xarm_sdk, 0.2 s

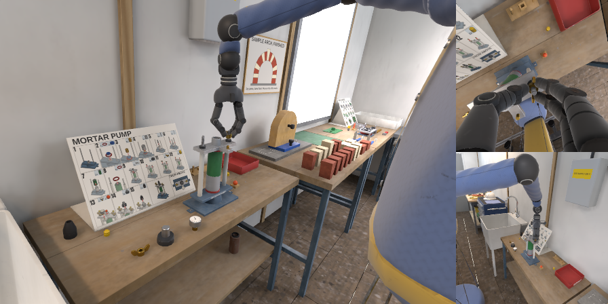R 752 -344 279, -4 -8 -100, -51 -85 9, 8, tips 0 -16 176, 15 13 178, -15 14 177. Base. Camera 149 402 528, 59 -74 -33, -76 -65 9
arm.set_servo_cartesian([752.4, -344.4, 278.6, 175.0, -0.6, -31.1])
arm.set_gripper_position(43)
arm.move_thumb(0.0, -16.5, 175.7)
arm.move_index(15.2, 13.2, 177.8)
arm.move_middle(-15.2, 14.3, 177.4)
base.move(0.0, 0.0, 0.0)

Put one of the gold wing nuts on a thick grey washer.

arm.set_servo_cartesian([752.7, -345.1, 278.7, 175.0, -0.5, -40.6])
arm.set_gripper_position(0)
arm.move_thumb(0.0, -3.3, 169.9)
arm.move_index(15.2, 5.2, 174.7)
arm.move_middle(-15.2, 5.0, 173.7)
base.move(0.0, -0.1, 0.0)
